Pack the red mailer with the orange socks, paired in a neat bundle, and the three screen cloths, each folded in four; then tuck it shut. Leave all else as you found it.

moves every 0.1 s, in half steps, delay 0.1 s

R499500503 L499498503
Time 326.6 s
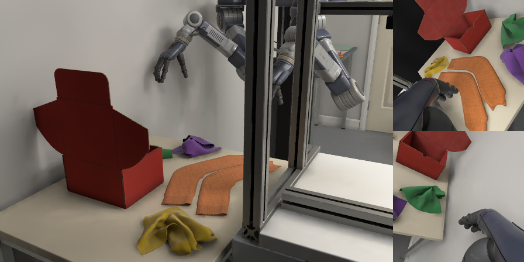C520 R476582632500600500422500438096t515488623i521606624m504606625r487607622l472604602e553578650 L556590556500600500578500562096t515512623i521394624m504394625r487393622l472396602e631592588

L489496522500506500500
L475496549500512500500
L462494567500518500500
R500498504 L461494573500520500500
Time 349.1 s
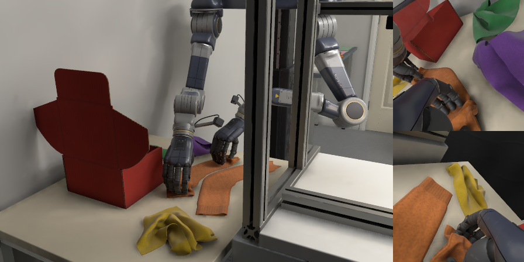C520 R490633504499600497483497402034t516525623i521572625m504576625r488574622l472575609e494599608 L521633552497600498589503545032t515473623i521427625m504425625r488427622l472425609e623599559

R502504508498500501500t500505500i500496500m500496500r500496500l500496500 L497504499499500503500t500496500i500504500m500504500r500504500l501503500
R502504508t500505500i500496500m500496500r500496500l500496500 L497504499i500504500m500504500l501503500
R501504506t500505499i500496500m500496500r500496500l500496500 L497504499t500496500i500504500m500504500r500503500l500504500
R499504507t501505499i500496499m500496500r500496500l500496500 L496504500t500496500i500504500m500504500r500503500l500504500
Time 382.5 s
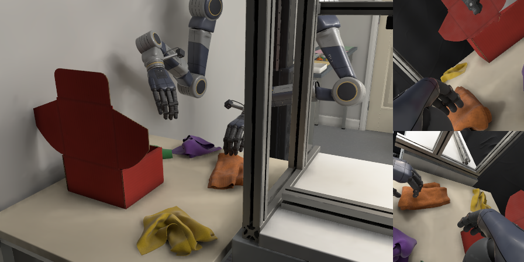C520 R475594559500600500542500409088t515496625i521599626m504598625r487599622l472599605e494590631 L526627550477589461545545577037t515479624i521427626m504427626r488426622l472425609e620581556

L510484510505500497500t500508500i500492500m500492500r500492500l500492500
L511480508505500497500t500503500i500498500m500498500r500498500l500498500
L512472500508506493500t500504500i500496500m500496500r500496500l500496500
L513466495512514489500
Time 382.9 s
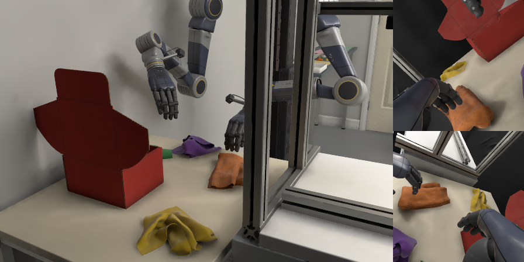C520 R475594559500600500542500409088t515496625i521599626m504598625r487599622l472599605e494590631 L528623552479591465546541579050t515485625i521421626m504421626r488420622l472418610e620580554

L516458491515516489500
L516454488515518489500t500500499i500500499m500500499r500501500l501501500
L515452487515518489500t500499500i500501500m500501500r500501500
L516452488515516489500t500498500
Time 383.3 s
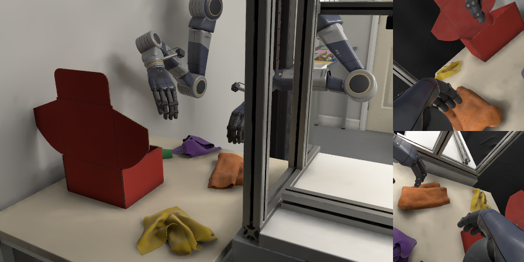C520 R475594559500600500542500409088t515496625i521599626m504598625r487599622l472599605e494590631 L531615551483596476558529576052t515487624i521420626m504419625r488419622l472417610e626573548

L516452488514516488500t500499500
L515456489514516488500
L509472495508510493500
L503490501502504499500
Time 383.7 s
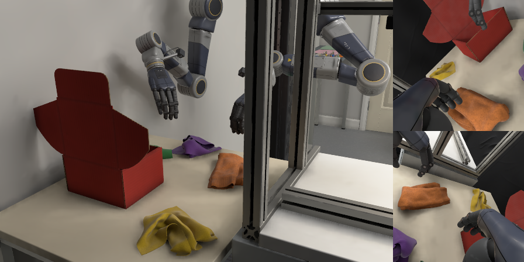C520 R475594559500600500542500409088t515496625i521599626m504598625r487599622l472599605e494590631 L535605548490599489569515571050t515485624i521420626m504420626r488420622l473418610e631566542

hold
hold
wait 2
L500498500
L497496499
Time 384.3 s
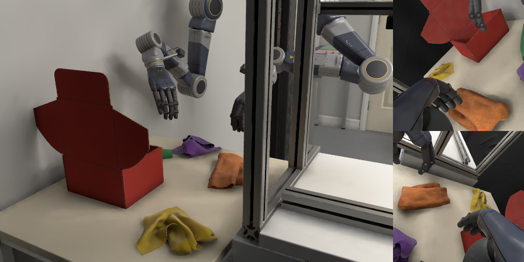C520 R475594559500600500542500409088t515496625i521599626m504598625r487599622l472599605e494590631 L535604548490599490570514570050t515485624i521420626m504420626r488420622l473418610e632565541

L493492499e495508503
L487486498499502503500e493512508
L484480495497504504500e492512509
L481476495e486516508
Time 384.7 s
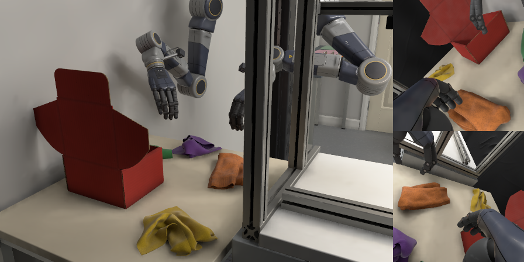C520 R475594559500600500542500409088t515496625i521599626m504598625r487599622l472599605e494590631 L534602547489599489571515569050t515485624i521420626m504420626r488420622l473418610e631566542

L478474494497504504500e483518510
L477470492497504504500e482520513
L477466492497504504500e479524516
L478464489497504504500e477526520
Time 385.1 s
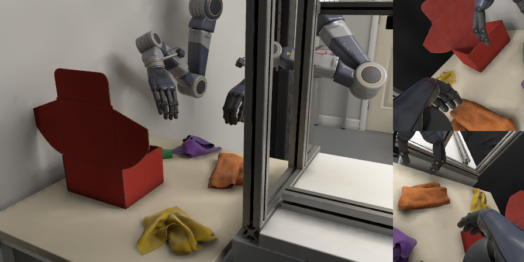C520 R475594559500600500542500409088t515496625i521599626m504598625r487599622l472599605e494590631 L529597545487598488572518567050t515485624i521420626m504420626r488420622l473418610e627570544

L478462489498504505500e475528521
L481460487498504505500e474528524
L483460487500506504500e472530527
L487460485500506504500e470530533
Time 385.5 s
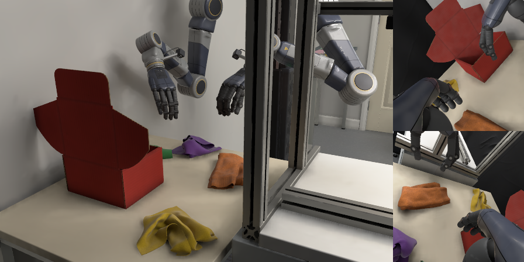C520 R475594559500600500542500409088t515496625i521599626m504598625r487599622l472599605e494590631 L524588543483598488574521565050t515485624i521420626m504420626r488420622l473418610e622576549

L493464483499506503500e470530537
L498468485499506503500e470530540
L503472485502508503500e469528543
L509476483504508503500e471526546
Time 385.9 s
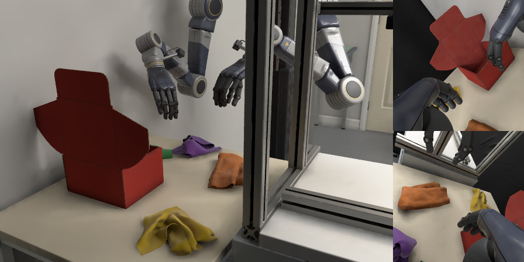C520 R475594559500600500542500409088t515496625i521599626m504598625r487599622l472599605e494590631 L522581539481597489576522561050t515485624i521420626m504420626r488420622l473418610e615582557

L513482483504508503500e471524551
L520490486503508501500e470524553
L527498487503508501500e474522556
L533504489504508500500e477518557
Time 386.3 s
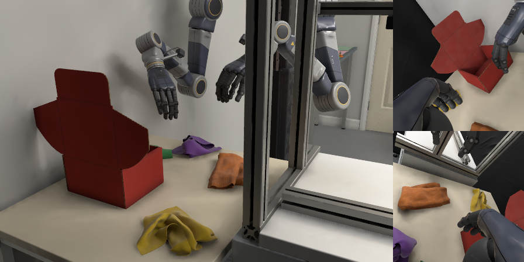C520 R475594559500600500542500409088t515496625i521599626m504598625r487599622l472599605e494590631 L524577535479597493580521557050t515485624i521420626m504420626r488420622l473418610e609588567

L536512491504508500500e478514558
L540518494503510498500e482510558
L545524495503510498500e484508557
L550530499503510496500e487506558
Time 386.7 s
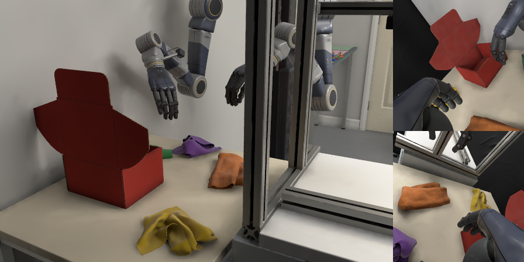C520 R475594559500600500542500409088t515496625i521599626m504598625r487599622l472599605e494590631 L532579533479598498583519552050t515485624i521420626m504420626r488420622l473418610e604591580

L553536505503510496500e490502556
L555536508503508496500
L559538511502508495500
L561538514502510495500e498494549
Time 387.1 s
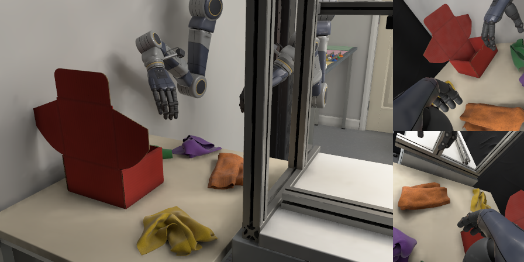C520 R475594559500600500542500409088t515496625i521599626m504598625r487599622l472599605e494590631 L543587534481598501587516546050t515485624i521420626m504420626r488420622l473418610e602592594

L561540518502510495500e503494546
L562540520501510493500e507492544
L565536521500508491500e506492543
L561532523498508492500e506490540
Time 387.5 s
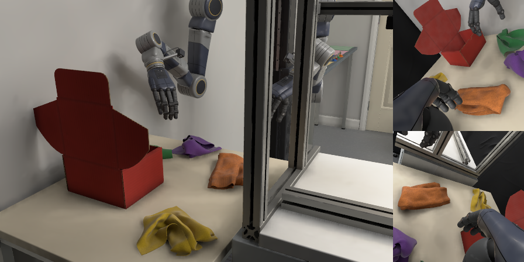C520 R475594559500600500542500409088t515496625i521599626m504598625r487599622l472599605e494590631 L556595537485599503591512540050t515485624i521420626m504420626r488420622l473418610e602590605

L559530524498508492500e509490536
L558526525498508492500e510490531
L555524524498508492500e509490527
L551520522498508492500e508490523
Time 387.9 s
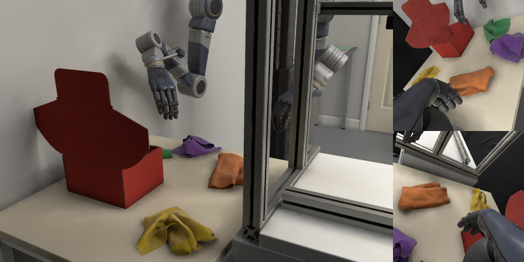C520 R475594559500600500542500409088t515496625i521599626m504598625r487599622l472599605e494590631 L570602542491600502594508534050t515485624i521420626m504420626r488420622l473418610e604588614

L548516519498506492500e509490520
L542514518499506494500e510490517
L537510516499506494500e508492514
L531508515499504494500e507494512
